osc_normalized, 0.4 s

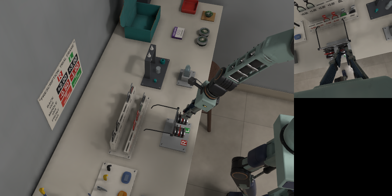R 450 -101 146, 40 -3 -92, -9 -100 0, 17. Camera 489 653 1247, 10 -59 -80, -98 -18 0

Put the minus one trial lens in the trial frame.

[0.002, -0.002, -0.061, 0.000, 0.000, 0.000, 0.83]
